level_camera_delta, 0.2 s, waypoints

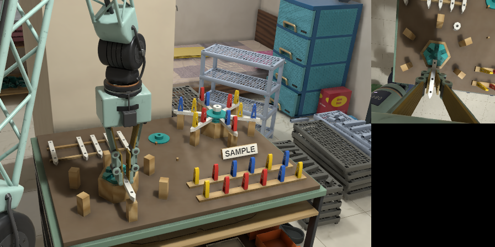R -129 652 988, 0 100 0, 92 0 38, 13. Base. Camera 1538, 2 45 89, 100 -5 0

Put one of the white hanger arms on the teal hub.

R500504500500500500487 B500500500
